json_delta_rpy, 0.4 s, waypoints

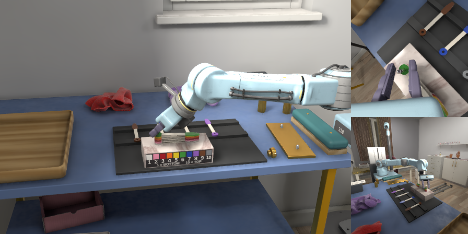R 841 124 95, 58 -34 -74, -54 -84 -3, 28. Camera 959 1060 547, -15 -90 -41, -99 17 1

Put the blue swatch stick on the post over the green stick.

{"arm": {"position": {"x": -2.0, "y": 0.1, "z": 2.2}, "rotation": {"roll": -0.4, "pitch": 0.1, "yaw": -0.3}}}
